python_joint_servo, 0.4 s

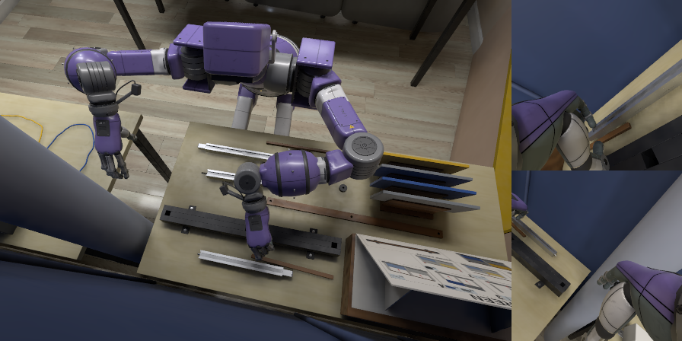R joints 145 73 -67 120 -90 92 -143, 485 -272 961, 0 0 -100, 99 16 0, 96, tips 15 -12 123, 21 106 124, 4 106 125, -13 107 122. L joints 140 34 -97 108 50 -96 80, 616 140 817, 10 30 -95, -97 -20 -16, 14, tips 17 -25 106, 17 -66 108, 6 -44 74, -10 -40 66. Torso joints 195. Base. Camera 762 183 1657, -40 -13 -91, -22 97 -4
right.servo_j([2.535, 1.281, -1.161, 2.086, -1.568, 1.597, -2.488])
right.gripper.move(0.096)
right.move_thumb(0.015, -0.012, 0.123)
right.move_index(0.021, 0.106, 0.124)
right.move_middle(0.004, 0.106, 0.125)
right.move_ring(-0.013, 0.107, 0.122)
left.servo_j([2.443, 0.593, -1.694, 1.891, 0.865, -1.682, 1.392])
left.gripper.move(0.014)
left.move_thumb(0.017, -0.025, 0.106)
left.move_index(0.017, -0.066, 0.108)
left.move_middle(0.006, -0.044, 0.074)
left.move_ring(-0.010, -0.040, 0.066)
torso.move(0.195)
base.move(0.000, 0.000, 0.000)

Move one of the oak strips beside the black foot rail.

right.servo_j([2.534, 1.282, -1.161, 2.087, -1.569, 1.597, -2.488])
left.servo_j([2.444, 0.869, -1.735, 1.989, 0.758, -1.404, 1.261])
left.gripper.move(0.012)
left.move_thumb(0.017, -0.027, 0.106)
left.move_index(0.018, -0.067, 0.108)
